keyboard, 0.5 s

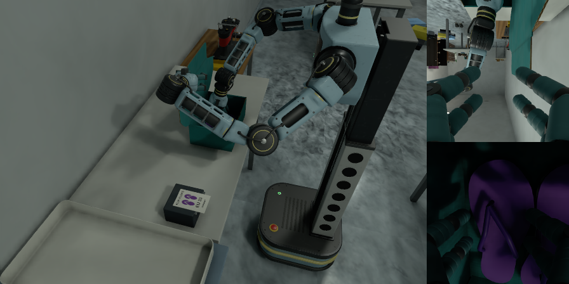R -3 902 1168, -21 98 2, 96 21 -20, 59, tips 19 -38 131, 19 38 131, -19 39 131, -19 -38 131. L -71 572 959, 27 37 89, -96 0 29, 37, tips 19 27 131, 19 -27 131, -19 -26 131, -19 26 131. Base. Camera 1709, 0 68 74, 100 1 0

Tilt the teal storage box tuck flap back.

R> d13 r42 w12 middle 0 -1 0 L> a33 f5 w24 x1 thumb 0 1 1 index 0 -4 1 middle 0 -5 1 ring 0 5 1
